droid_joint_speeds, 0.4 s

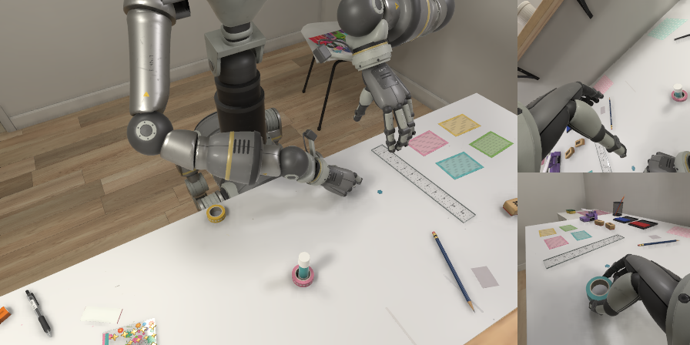R joints 52 28 -77 91 69 -29 26, 485 81 27, -37 53 -77, 82 57 0, 25, tips 13 14 104, 13 66 105, 5 37 58, -8 34 52, -17 33 47. L joints 82 27 -67 111 40 -98 69, 597 26 283, 0 0 -100, -100 0 0, 81, tips 13 10 103, 18 -89 104, 3 -90 105, -11 -90 102, -24 -88 86. Torso joints 232. Camera 968 -379 711, -64 29 -71, 46 88 -6

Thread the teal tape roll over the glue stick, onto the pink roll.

[0.15, 0.32, 0.10, 0.04, 0.44, -0.03, -0.20, 0.87, 0.000, 0.000, 0.000, 0.000, -0.003, 0.002, 0.000, 0.000, -0.004, 0.000, 0.000, -0.005, -0.002, -0.002, -0.006, 0.00, 0.00, 0.00, 0.00, 0.00, 0.00, 0.00, 0.00, 0.000, 0.000, 0.000, 0.000, 0.000, 0.000, 0.000, 0.000, 0.000, 0.000, 0.000, 0.000, 0.000, 0.000, 0.000, 0.001]
